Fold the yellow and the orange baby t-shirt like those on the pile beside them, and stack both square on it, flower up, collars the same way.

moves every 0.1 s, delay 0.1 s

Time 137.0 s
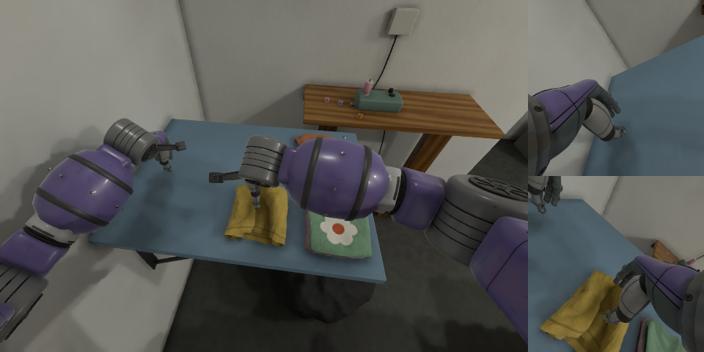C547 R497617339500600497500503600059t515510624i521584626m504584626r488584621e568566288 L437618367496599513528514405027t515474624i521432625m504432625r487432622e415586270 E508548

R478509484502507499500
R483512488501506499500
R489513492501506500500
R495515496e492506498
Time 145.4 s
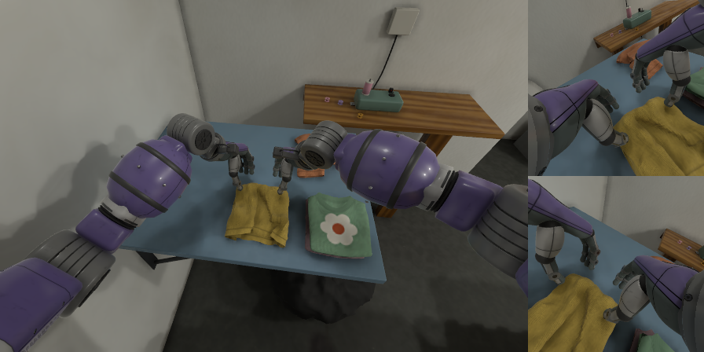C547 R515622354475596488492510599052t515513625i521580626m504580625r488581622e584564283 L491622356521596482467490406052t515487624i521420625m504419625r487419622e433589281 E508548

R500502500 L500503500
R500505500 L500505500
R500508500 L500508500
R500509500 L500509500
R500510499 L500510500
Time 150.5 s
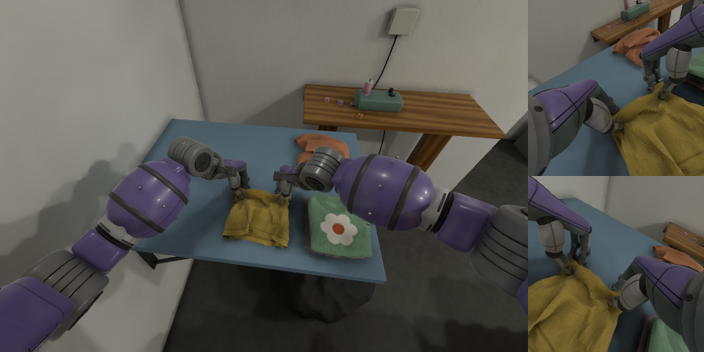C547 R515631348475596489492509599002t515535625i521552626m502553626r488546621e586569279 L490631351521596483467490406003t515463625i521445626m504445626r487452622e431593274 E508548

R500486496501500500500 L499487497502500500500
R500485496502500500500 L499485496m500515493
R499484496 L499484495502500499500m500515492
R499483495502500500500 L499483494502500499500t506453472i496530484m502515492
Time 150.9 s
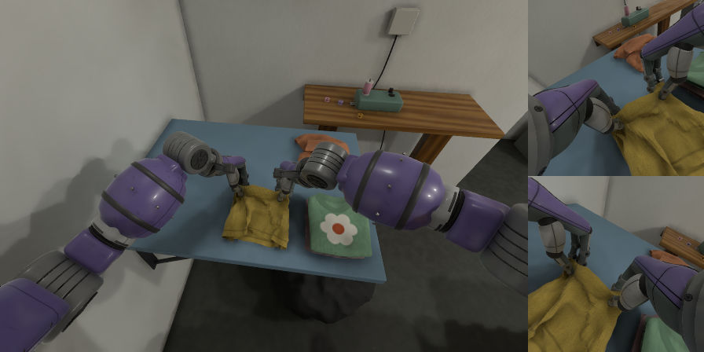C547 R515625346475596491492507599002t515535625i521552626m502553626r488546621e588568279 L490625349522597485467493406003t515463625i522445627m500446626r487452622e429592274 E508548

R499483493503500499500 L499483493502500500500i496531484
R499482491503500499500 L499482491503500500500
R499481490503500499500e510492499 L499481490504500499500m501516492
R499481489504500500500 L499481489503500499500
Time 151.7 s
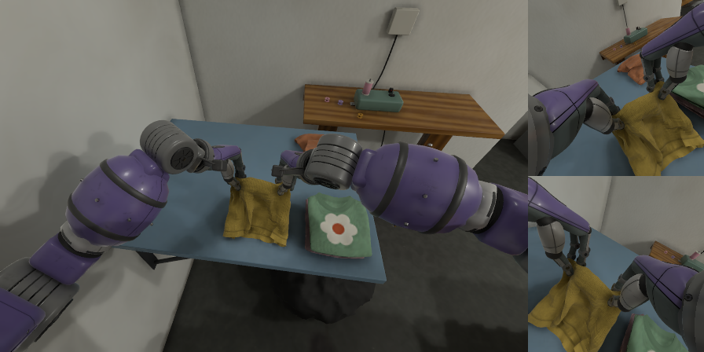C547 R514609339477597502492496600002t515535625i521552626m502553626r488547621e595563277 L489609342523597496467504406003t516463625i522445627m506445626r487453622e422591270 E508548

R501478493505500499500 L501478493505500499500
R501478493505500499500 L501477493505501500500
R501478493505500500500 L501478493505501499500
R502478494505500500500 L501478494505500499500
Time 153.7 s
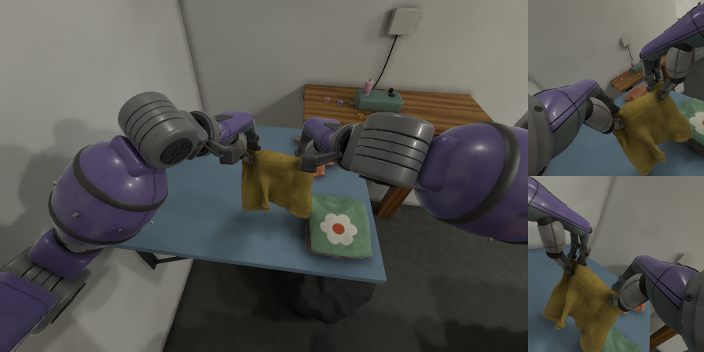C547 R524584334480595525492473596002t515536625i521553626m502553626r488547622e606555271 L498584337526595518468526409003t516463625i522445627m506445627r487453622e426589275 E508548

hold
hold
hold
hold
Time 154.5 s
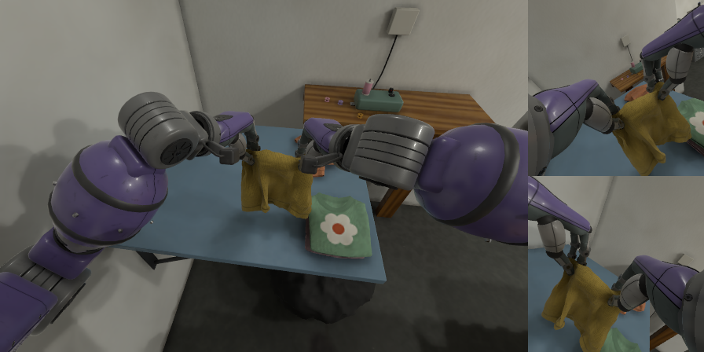C547 R524584334480595525492473596002t515536625i521553626m502553626r488547622e606555271 L498584337526595518468526409003t516463625i522445627m506445627r487453622e426589275 E508548

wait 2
R504499500501500500500 L504500500502500500500
R508499500502500500500 L508499500503500500500
R512499501503500499500 L512499501503500499500
R514499502504500499500 L513498502504500499500
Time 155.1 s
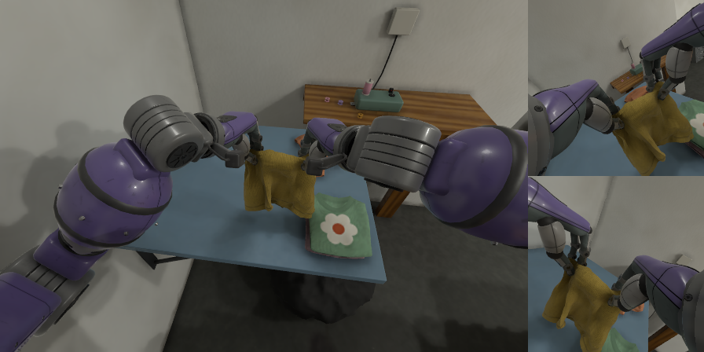C547 R526584335480594527492471595002t515536625i521553626m502553626r488547622e608555269 L501584338526594521468529410003t516463625i522445627m506445627r487453622e427590276 E508548

R515499502504500500500 L515499502505500499500
R517499502505500500500 L516499502505500500500
R518499502505500499500e513495486 L518499502505500500500
R519499503506500499500 L519498503505500499500
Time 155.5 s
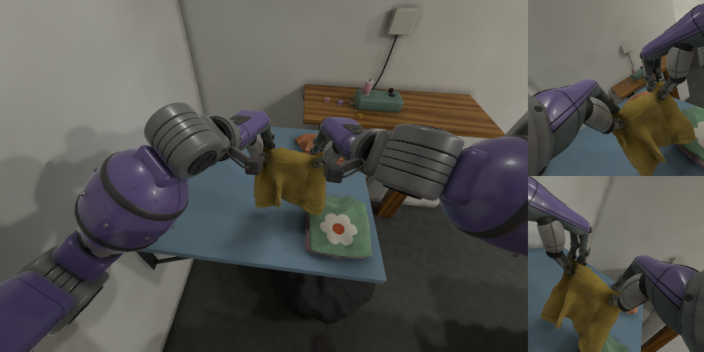C547 R533583336481592533491465593002t516536625i521553626m502553626r488547622e613554264 L508583339527592528468535412003t517462625i522445627m506444627r487453622e433592277 E508548

R521498504506500499500 L520499503506500499500
R521499504506500499500 L521499503507500499500
R522500504506500499500 L522500504507500499500
R523501504506500499500 L522500505506500499500t505454473
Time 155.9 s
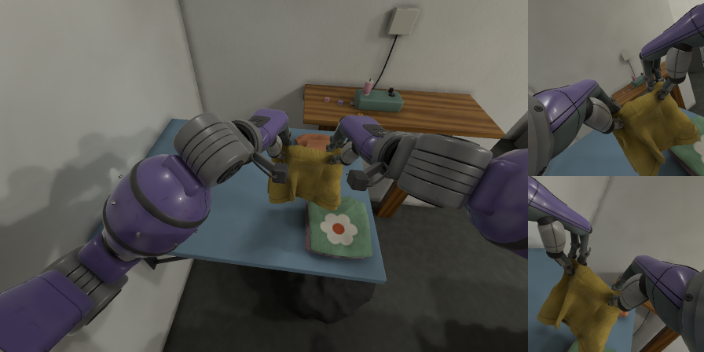C547 R542583338482589541491457590002t516536625i521553626m502553626r488547622e618553256 L516582341528589536469544416003t517462625i522445627m506444627r487453622e439594277 E508548

R523501505506500499500 L522500505506500499500
R522500505507500499500 L522501505506500499500
R521501505506500500500 L521501505506500499500
R521501505506500500500 L520501505506500499500
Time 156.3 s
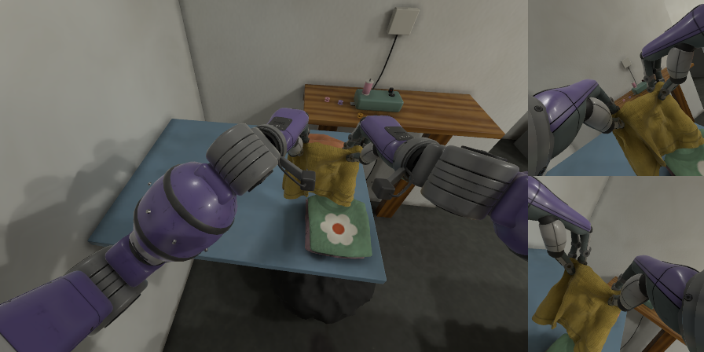C547 R551583340483585549490449585002t516537625i521553627m502554627r488547622e622553249 L526582343529586543469551420002t517462625i522444627m506444627r487453622e446595277 E508548

R520502506506500499500 L520501505506500499500
R519502506505500499500 L519502506506501499500
R518501506505500499500 L517502506505500499500e510499502
R517502505505500500500 L516502505505500499500e506496506
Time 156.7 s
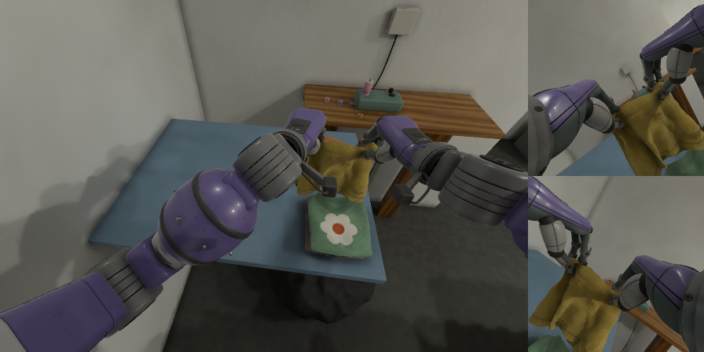C547 R559583343484582555489443581002t516537625i521554627m502554627r488547622e624552244 L534583346530582549470557424002t517462625i522444627m506444627r487453622e452596277 E508548

R515502505504500500500 L515501504504500500500e504495507
R514502505504500500500 L513501504504500500500e504495506
R511501504503500499500 L511501504504500499500e505498503
R509502503502501499500 L509502504
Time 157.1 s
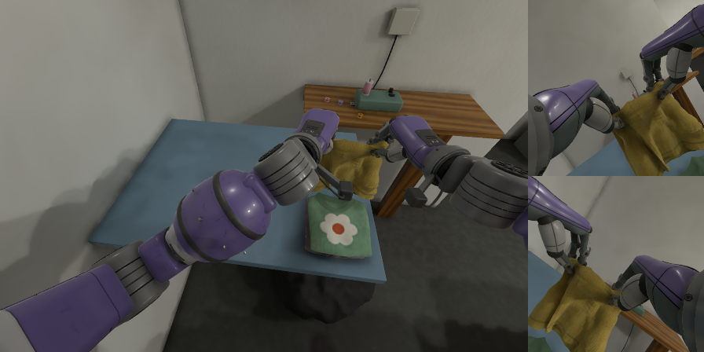C547 R565584345484579560489438578002t516537625i521554627m502554627r488547622e625553241 L539584348530578554470562427002t517462625i522444627m506444627r487453622e454594279 E508548

R505500502 L505501502
R502500500501500500500 L502499501501500500500
L500500500
R500500500
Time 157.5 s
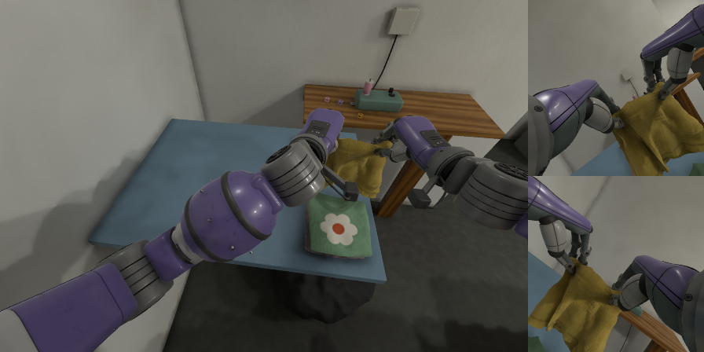C547 R566584345484578561489437577002t516537625i521554627m501554627r488547622e625553240 L541584349530578555470563428002t517462625i522444627m506444627r487453622e455594280 E508548

hold
hold
hold
R500500501
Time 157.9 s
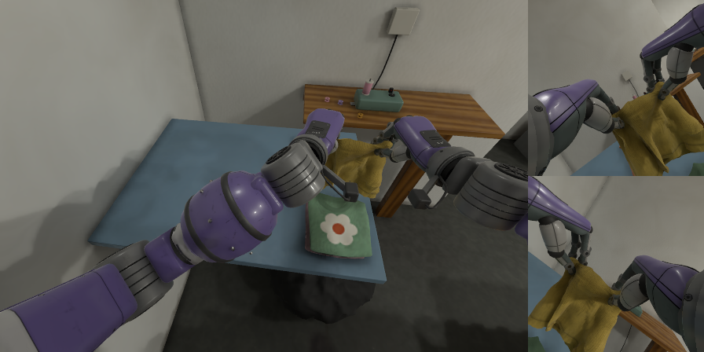C547 R566584345484578561489437577002t516537625i521554627m501554627r488547622e625553240 L541584349530578555470563428002t517462625i522444627m506444627r487453622e455594280 E508548

hold
hold
hold
hold
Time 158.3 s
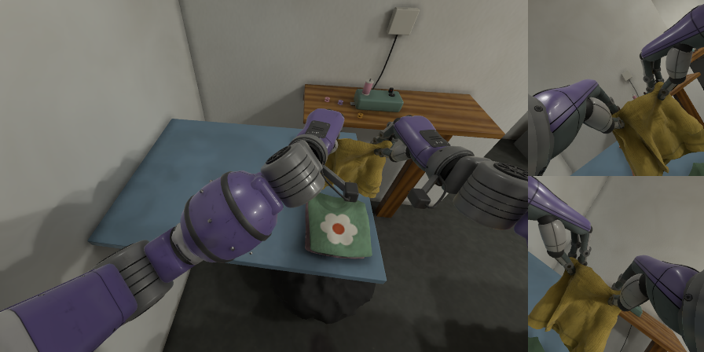C547 R566584346484578561489437577002t516537625i521554627m501554627r488547622e625553240 L541584349530578555470563428002t517462625i522444627m506444627r487453622e455594279 E508548

hold
hold
hold
hold
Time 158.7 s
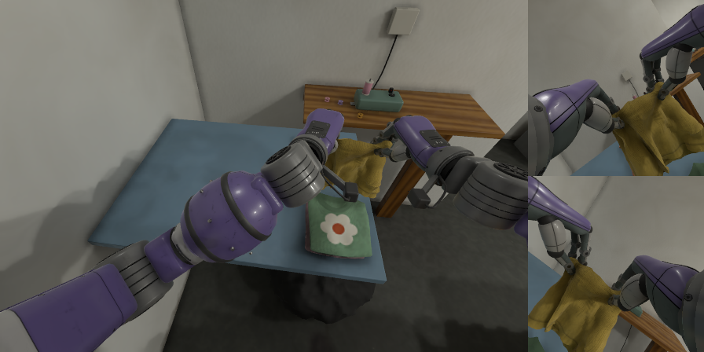C547 R566584346484578561489437577002t516537625i521554627m501554627r488547622e625553240 L541584349530578555470563428002t517462625i522444627m506444627r487453622e455594279 E508548

hold
hold
hold
hold
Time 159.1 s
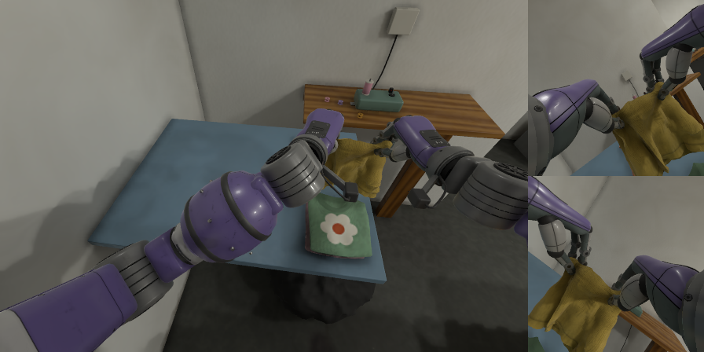C547 R566584346484578561489437577002t516537625i521554627m501554627r488547622e625553240 L541584349530578555470563428002t517462625i522444627m506444627r487453622e455594279 E508548

hold
hold
hold
R500503501501500500500 L500503501
R500506503 L500506503501500500500
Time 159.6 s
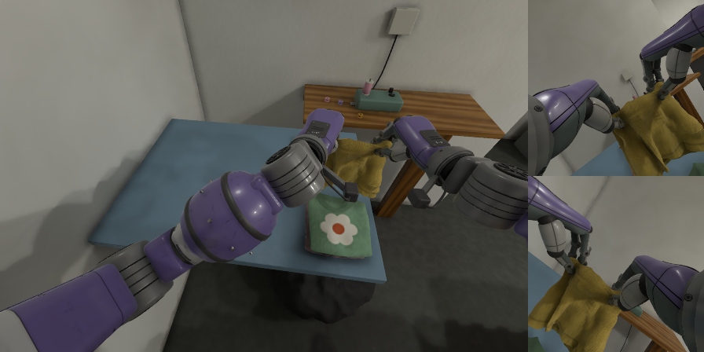C547 R566584346484578561489437577002t516537625i521554627m501554627r488547622e625553240 L541584349530578555470563428002t517462625i522444627m506444627r487453622e455594279 E508548

R500509503501500500500 L500509503502500500500
R501509503502500500500e498504501 L500510503
R501511501502500500500 L500512502502500500500
R500512500502500500500 L500511500503500499500
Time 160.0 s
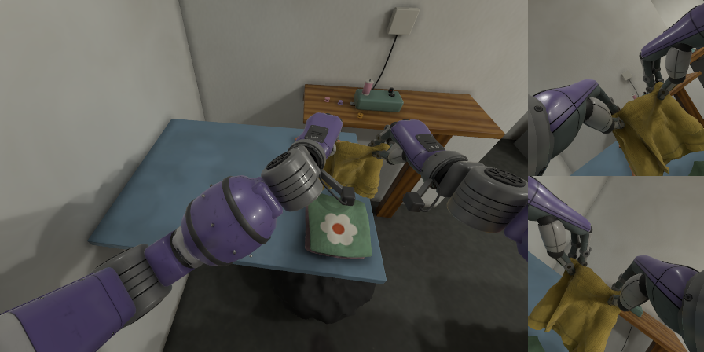C547 R566588347485576563489436576002t516537625i521554627m501554627r488547622e624556241 L541588350530577557470564429002t517461625i522444627m506444627r487453622e454596278 E508548

R499513496503500500500 L500513496
R499513493503500499500 L499513493503500500500
R499512490503500499500 L499512489503500500500
R499509488503500500500 L498509488503500499500
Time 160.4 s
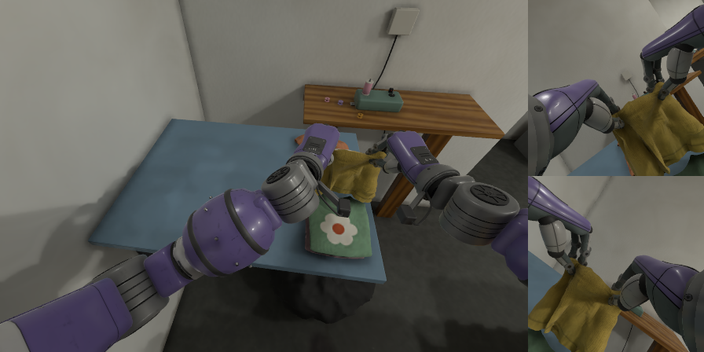C547 R566593345485574565488433573002t516537625i521554627m501554627r488547622e623560238 L541593348531574560470567432002t517461625i522444627m506444627r487453622e453599273 E508548

R498507485503500500500 L498507486503500499500
R498505484503500500500 L498506484503500500500
R498505483503500499500 L498504482503500500500
R498505483 L497504482e493506488
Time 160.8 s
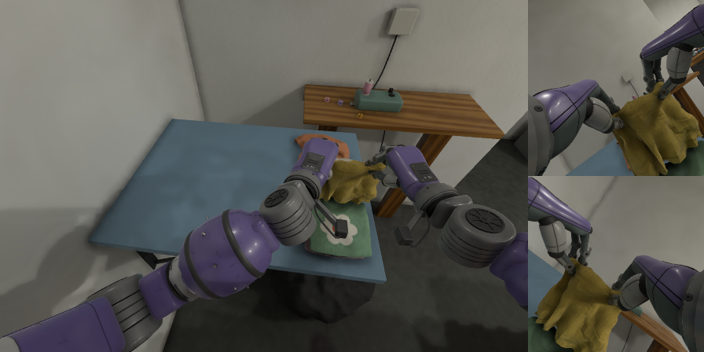C547 R565596339485571568488430570002t516537625i521554627m501554627r488547622e623562233 L540596342531572563471570435002t517461625i522444627m506444627r487453622e451602266 E508548

R498506483502500500500 L498505483502500500500e493505489
R498505485502500500500 L498506485502500500500
R498507486 L498507486502500499500
R498507487501500500500 L498508487
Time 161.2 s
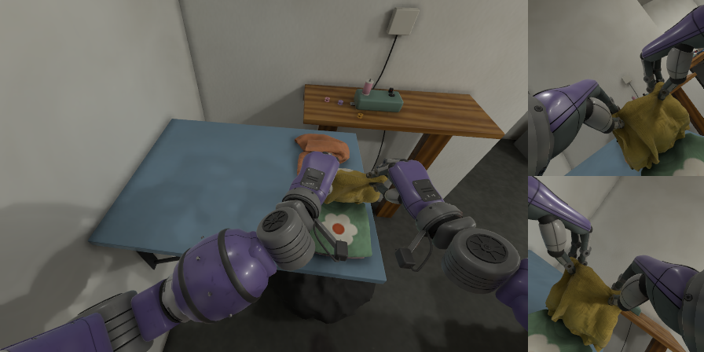C547 R564598332485570570488428568002t516537625i521554627m501554627r488547622e624562228 L539598335531570565471572437002t517461625i522444627m506444627r487453622e449604261 E508548

R498508487502500500500 L499507488501500500500
R498507489e501499495 L499507489
R498507490 L499507490501500500500
R499506492501500500500 L498507491502500500500
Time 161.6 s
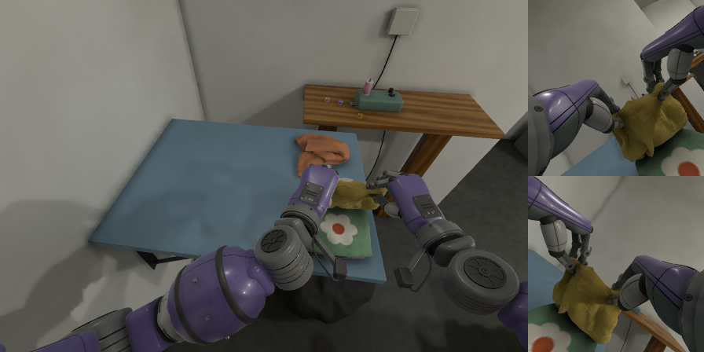C547 R564601328485568572488427567001t516537625i521554627m501554627r488547622e624562226 L538601330532569565471573437002t517461625i522444627m506444627r487453622e448606256 E508548

R499507492 L498506493
R500505494 L499505494
R500503496 L500503497
hold
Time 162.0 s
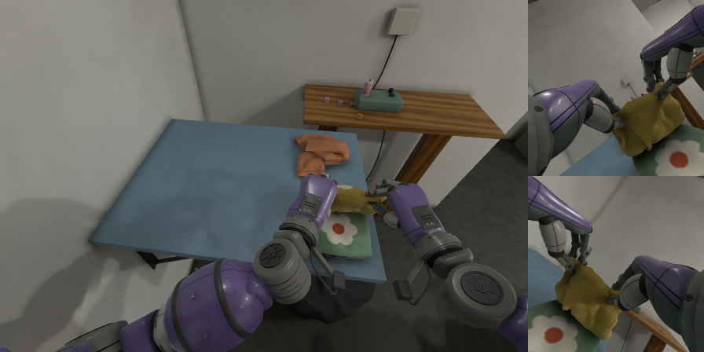C547 R563603325485568572488426567001t516537625i521554627m501554627r488547622e624563224 L538603328532568566471574439002t517461625i522444627m506444627r487453622e447607253 E508548

hold
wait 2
R500503497501500499500 L499503497
R499505495 L499505494501500500500
R498508492501500500500 L499508491
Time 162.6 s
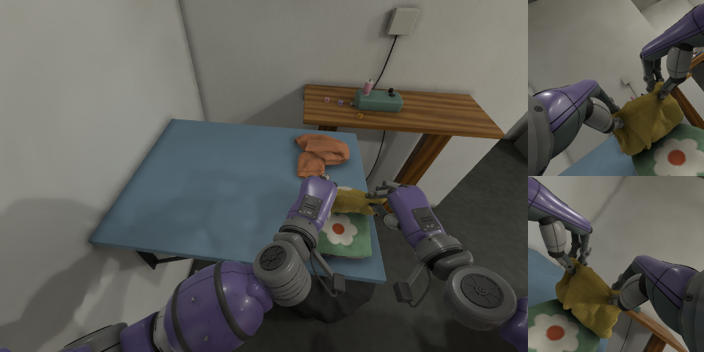C547 R563604324486567573487426566001t516537625i521554627m501554627r488547622e624563224 L538604327532568566471574439002t517461625i522444627m506444627r487453622e447607252 E508548

R498509491 L499509491501500500500
R498512489501500500500 L498512490501500499500
R498512489 L498512489502500499500
R498513488501500500500 L498513488e494502489
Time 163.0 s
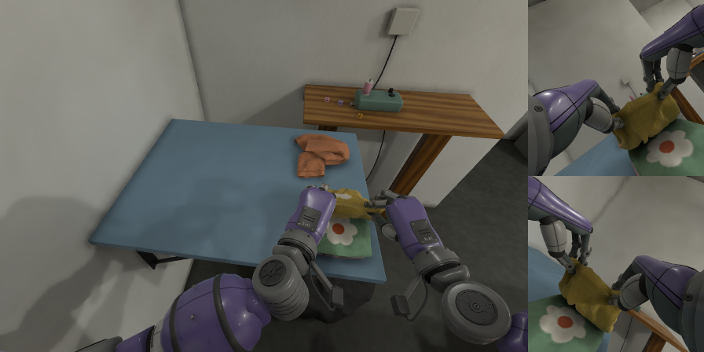C547 R562608320486566573487425565001t516537625i521554627m501554627r488547622e623565222 L537608323532567567472575440002t517461625i522444627m506444627r487453622e445608247 E508548

R498514488502500500500 L498513488501500500500
R499515488 L498515488501500500500
R499514489 L498515488502500500500
R498515489501500500500 L498515489
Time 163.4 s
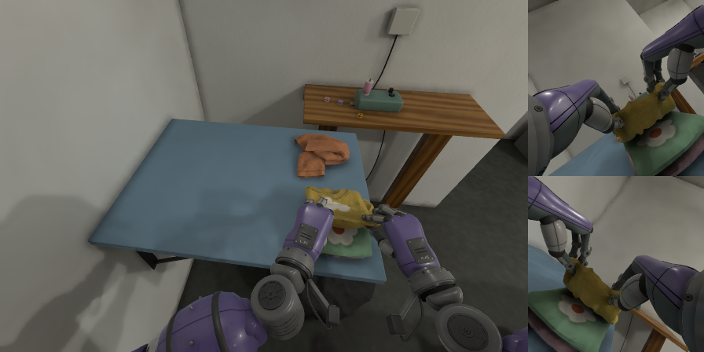C547 R562614315486565575487424564001t516537625i521554627m501554627r488547622e622567219 L537614318532565569472576441002t517461625i522444627m506444627r487453622e444609242 E508548

R498514489 L499514490
R498513490501500499500 L499513491
R499512492 L499511491501500500500
R499510494 L498510493
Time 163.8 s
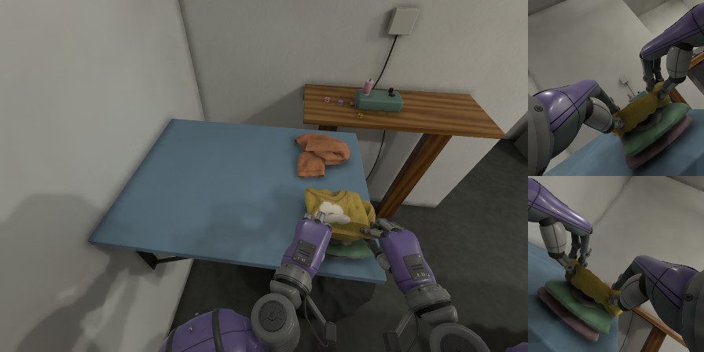C547 R561619311486564575487423563001t516537625i521554627m501554627r488547622e621570218 L536619314532564569472576442002t517461625i522444627m506444627r487453622e443609238 E508548

R499507495 L499508495
R500505497
L500502499
hold
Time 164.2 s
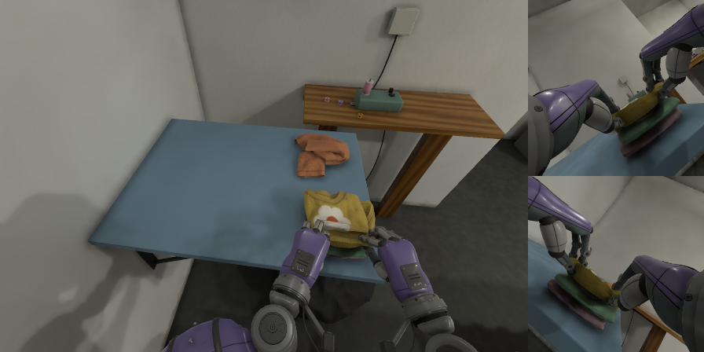C547 R561622309486564575487423563001t516537625i521554627m501554627r488547622e620571217 L536622312532564570472577443002t517461625i522444627m506444627r487453622e443609237 E508548

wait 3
Rt505541476i497471485m504485491r500501500 Lt504457475i496530485m499515491r500499500
R500499499t502524488i499487494m502496495r499509501 L500499499t501475488i498515494m498505495r499491501
R500499498t500498498i500507498m503511498r499517501 L500499498t499504498i499493499m498490498r500484501
R500499497t499483501i499517499m503518500r500525500 L500499497t498518500i499484499m499487499r500474501
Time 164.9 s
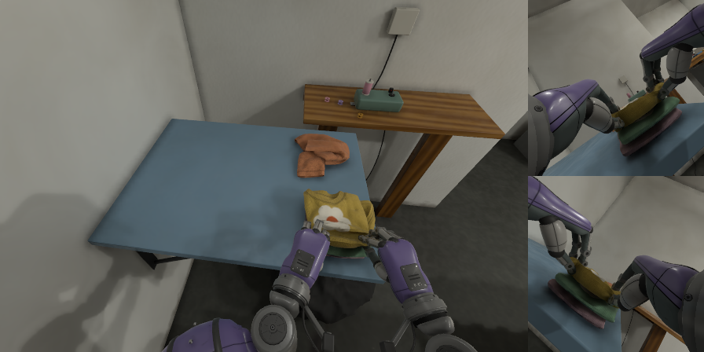C547 R561622309486564575487423563002t516538624i522555627m501556626r487551622e621570217 L536622312532564570472577442004t517461625i522442627m504442626r487448622e443609236 E508548

R500499496t499480501i499519499m502517500r500519500 L500499497t499521500i499481498m500485499r501482500
R500499497t499483501i499515499m502511500r501510499 L500499497t499518500i499487498r501491498
R500500497i500505499m501503499r500503500 L500500497t500509500i500497499m500496500r500498498
R500501497500500500500t500491500i500499500 L500500497t500507500i500502500r500499499
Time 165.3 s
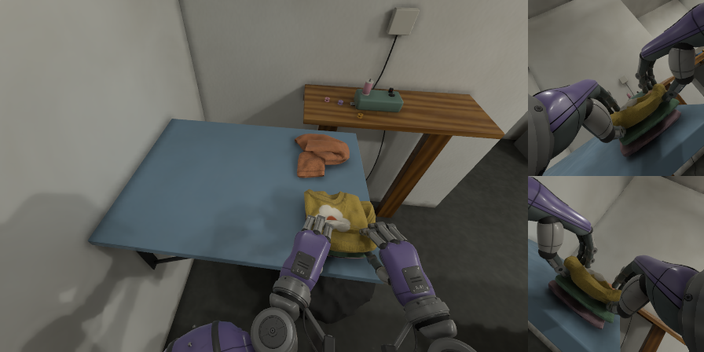C547 R561621308487564576487423563034t515524624i521574625m504574625r487572622e621570217 L536621311532564570472577443037t515477624i521425625m504426625r488428622e443609236 E508548

R500501497r500501500 L500500497m500501500
R500501497t500493501 L500500497t500505501
R500500495t500493501 L499500495
R500500492499500500500 L498500493499500500500t500503501
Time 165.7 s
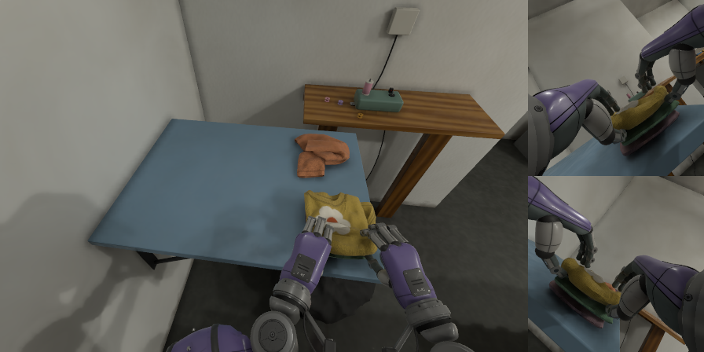C547 R561621307487564576487423563037t515521624i521573625m504573625r487573622e621569216 L536621309532564570472577443039t515481624i521427625m504427625r488427621e442609234 E508548

R500500490 L498500491t500502501
R500499490499500501500t500503500 L497498490498500500500t500499500
R501498489498500501500t500505500 L496497489t500497500e494499496
R501497488497500500500t500505500 L496497488498500500500t500497500
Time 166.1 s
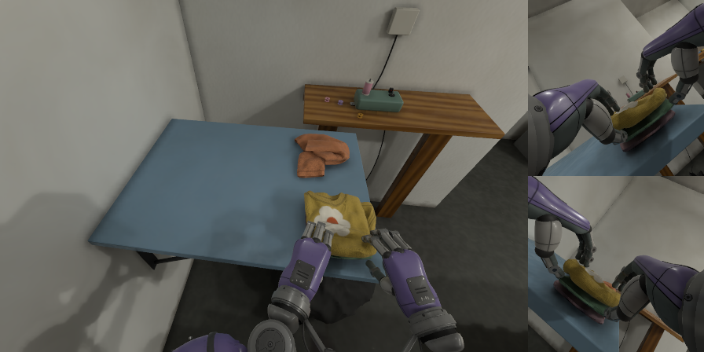C547 R561621302486565575488424564041t515517624i521572625m504573625r487573622e622567214 L534621305532566568472576441040t515482625i521427625m504427625r488427621e440609232 E508548

R502496487496500500500 L495496488496500500500
R504493487495500501500 L493494488495500501500t500499500
R505491487494500501500 L490492489494500501500
R506490487493500501500 L488491490493500501500
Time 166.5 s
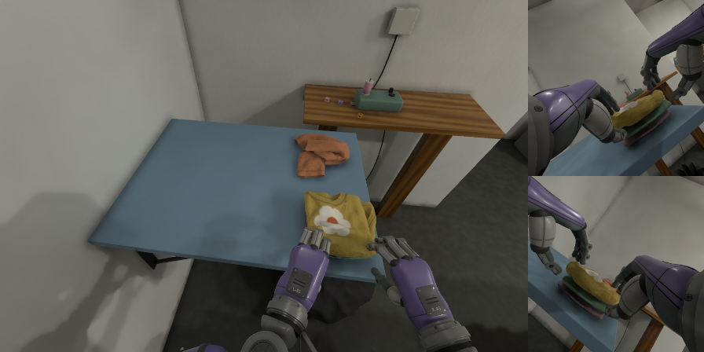C547 R562619297486570570488428569037t515520624i521572625m504573625r487573622e625560213 L532619300532569565471572437038t515480625i521427625m504427625r488427621e437608229 E508548

R508489490492500501500 L486489494492500501500
R509488494492500501500 L487488497492500501500
R509488497492500501500 L489489501492500501500
R509489499491500501500 L489490504492500501500
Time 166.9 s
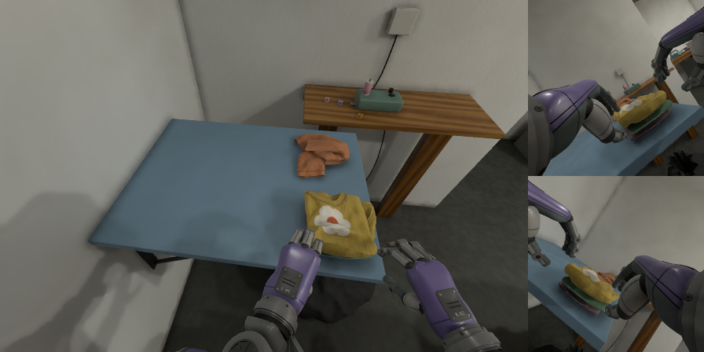C547 R566614293485577562489436576037t515520624i521572625m504573625r487573622e629549212 L527614297531577556470564429037t515480625i521427625m504427625r488427621e433607229 E508548

R508490500491500501500 L489490505491500501500
R508490501492500501500 L489489505491500502500
R508490503492500501500 L489490504492500502500
R508491504492500501500 L488491505492500501500
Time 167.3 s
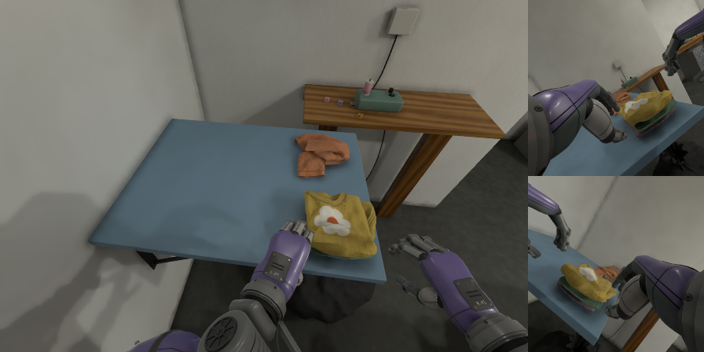C547 R569610292484584552490446584037t515520624i521572625m504573625r487573622e630539213 L522610299529584546469554422037t515480625i521427625m504427625r488427621e431606234 E508548

R508491505493500501500 L488491505493500501500e494497515
R508492506494500501500 L489492505493500501500e495497515
R507493507494500501500 L490493505494500501500e496497513
R506494507495500501500 L491493504495500501500e497497511
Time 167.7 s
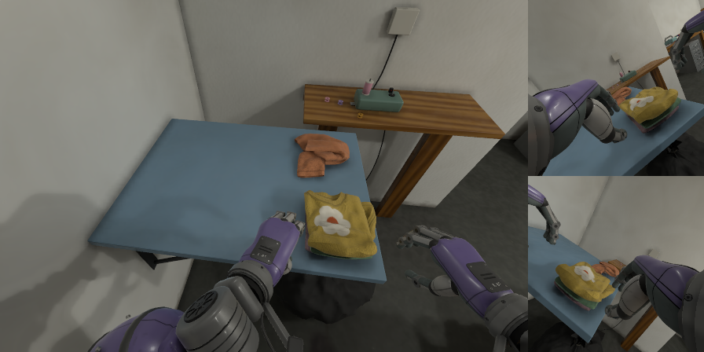C547 R572607294482588543491455589037t515521624i521572625m504573625r487573622e630532213 L517607300528588537468545417037t515480625i521427625m504427625r488427621e429605240 E508548

R505495506495500501500 L492494503495500501500e497498509
R505495506496500500500 L493495503496500500500e498498508
R503497504 Le498499505
hold
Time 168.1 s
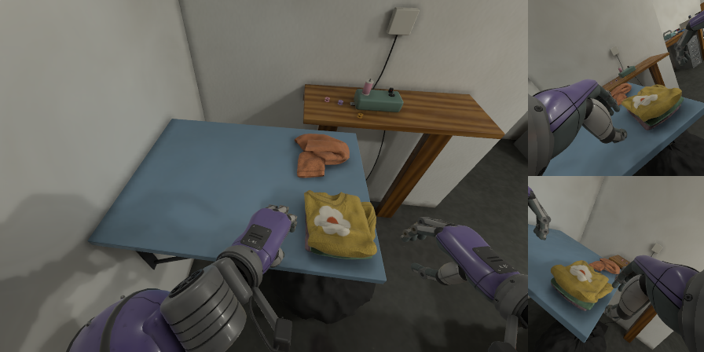C547 R574605297482591537491460591037t515521624i521572625m504573625r487573622e630530213 L514605302528591532468540414037t515480625i521427625m504427625r488427621e428604243 E508548

L500500500
R500500500
R500501501 L500500501500499501500
R502502505498501501500 L501501505498498501500
R504503510497501502500 L502501510497498502500
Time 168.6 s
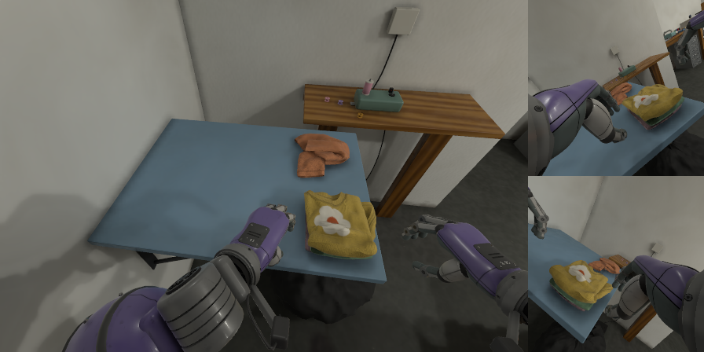C547 R574605297482591537491461591037t515521624i521572625m504573625r487573622e630530213 L514605302527591532468540414037t515480625i521427625m504427625r488427621e429604244 E508548

R505504515496501502500 L503503515496497503500
R505506517495502502500 L504503517496496503500
R506507518494503502500 L504505519495495504500
R506508520494503503500 L504506521495495504500
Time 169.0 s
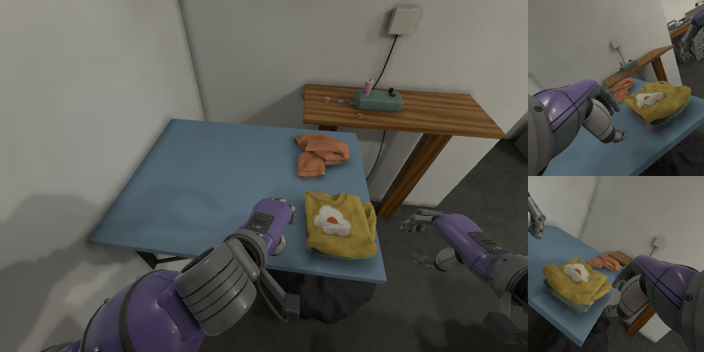C547 R576607303480593532494467594037t515521624i521572625m504573625r487573622e630537214 L515606308522593528471533410037t515480625i521427625m504427625r488427621e436605249 E508548

R506510522493503503500 L505507522494494505500
R506512523492503503500 L506509522493494505500
R506513522492503503500 L506510522493494505500e522497520
R505514521492503504500e496519518 L506511522494494505500e519495520
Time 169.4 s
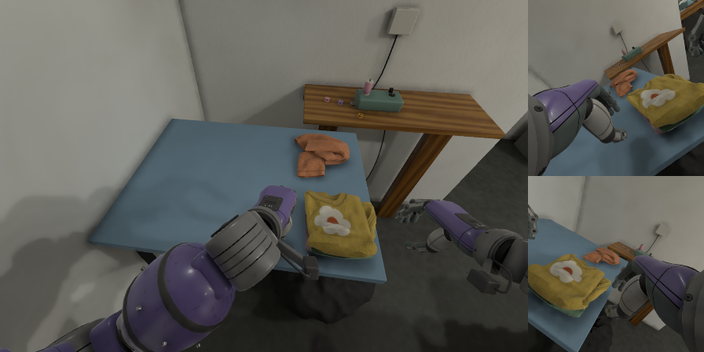C547 R579612312477595523500476597037t515521624i521572625m504573625r487573622e629548219 L517610317514597520477523405037t515480625i521427625m504427625r488427621e445605257 E508548

R505515521493503504500 L506512522494495505500e514493522
R505516521494504504500 L506514521494496504500e508491523
R503518519494505503500 L506515520494497503500e506491520
R502518517494505503500 L505515518495498502500e505492518
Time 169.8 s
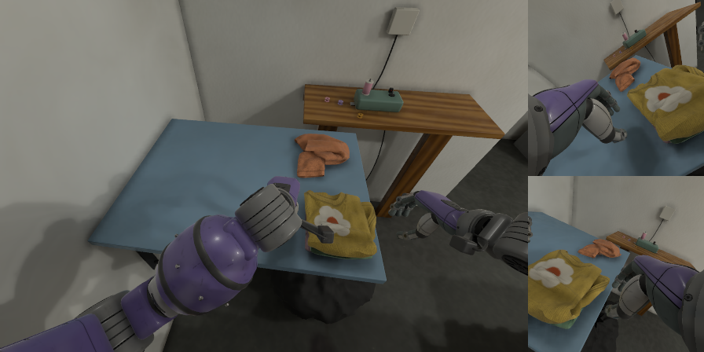C547 R580618320472595514506487599037t515521624i521572625m504573625r487573622e627555227 L519616325506599512482513402037t515480625i521427625m504427625r488427621e450602266 E508548

R502518516495505503500 L505516516495498502500e503491518
R502517515495504503500 L504516515495498502500e505493515
R501515514496503503500 L504515513496498502500e508495509
R501516512496503503500 L504515511496498502500
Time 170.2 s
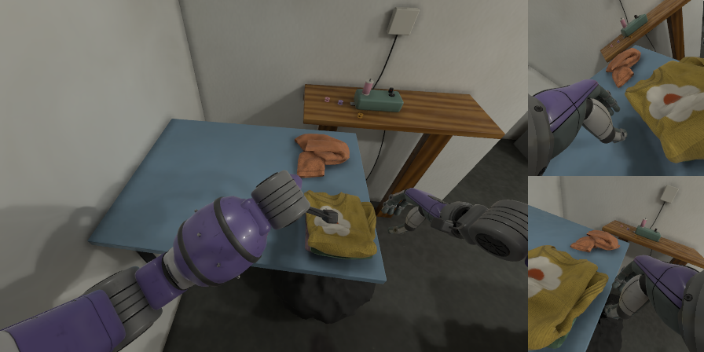C547 R581626327469595509512495599037t515521624i521572625m504573625r487573622e623562233 L521622332503600504485505401037t515480625i521427625m504427625r488427621e453599272 E508548

R501513509497503502500 L503512509497499501500
R500511507497503501500 L502510507498499501500
R500506504 L501506504499499501500
hold
